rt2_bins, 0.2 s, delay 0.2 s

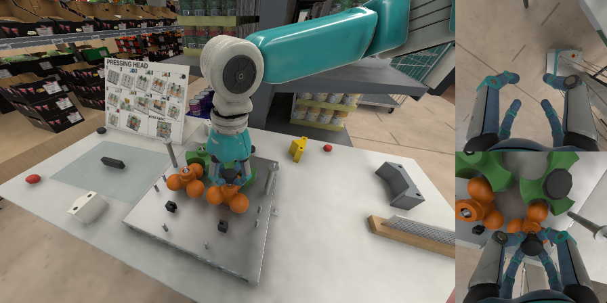R 347 -130 957, -1 0 -100, -93 -36 1, 27, tips 0 -19 123, 21 0 122, 0 22 122, -20 0 123. L 271 421 1014, 1 0 -100, 67 -74 1, 54, tips 0 34 123, 33 0 123, 0 -34 123, -33 0 123. Base. Head -25 42. Camera 152 -35 1222, 67 -31 -67, -42 -91 0

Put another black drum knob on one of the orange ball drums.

0 128 128 124 128 128 128 229 128 127 129 129 128 128 128 128 128 128 128 128 128 128 128 128 128 128 146 128 128 128 128 128 128 128 128 128 128 128 128 128 128 128 128 128
